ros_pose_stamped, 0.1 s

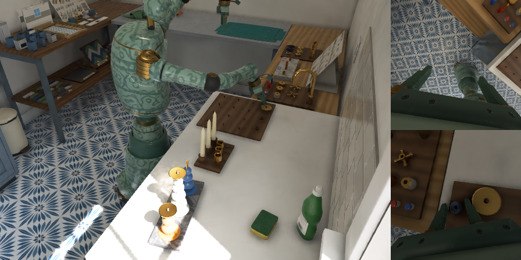R 686 -124 27, 50 -3 -87, -5 -100 0, 40. L 482 307 313, 1 0 -100, 0 -100 0, 110. Base. Camera 254 -1670 945, 2 81 -59, 100 -3 1
right_pose: {position: {x: 0.6863, y: -0.1242, z: 0.0268}, orientation: {x: 0.966, y: -0.025, z: 0.256, w: 0.008}}
right_gripper: {position: 0.0405}
left_pose: {position: {x: 0.4824, y: 0.3074, z: 0.3132}, orientation: {x: -1.000, y: -0.001, z: -0.006, w: 0.000}}
left_gripper: {position: 0.1100}
base: {forward: 0.0000, left: 0.0000, turn_left: 0.000}

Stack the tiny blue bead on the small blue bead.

right_pose: {position: {x: 0.6857, y: -0.1250, z: 0.0271}, orientation: {x: 0.965, y: -0.025, z: 0.260, w: 0.008}}
right_gripper: {position: 0.0225}
left_pose: {position: {x: 0.4822, y: 0.3073, z: 0.3133}, orientation: {x: -1.000, y: -0.001, z: -0.005, w: 0.000}}
base: {forward: 0.0000, left: -0.0002, turn_left: 0.000}
